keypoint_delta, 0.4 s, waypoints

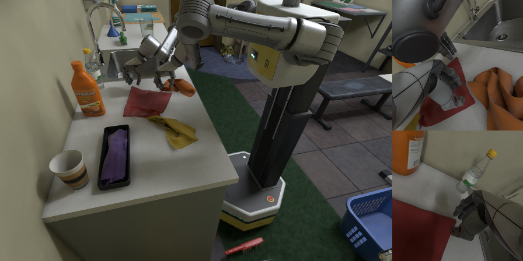R -324 540 1001, -2 100 0, -99 -2 16, 27, tips 15 29 134, 25 73 135, 6 73 135, -12 73 131. L -145 535 967, -2 100 0, 100 2 -9, 28, tips 15 -29 134, 25 -73 135, 7 -72 135, -12 -73 131. Base. Camera 1505, 2 66 75, 100 -3 0

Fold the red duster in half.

R501502498499500501499500502t499500500i500500500m500500500r500500500 L501501500494501502503501501t500500500m500499500 B500500500
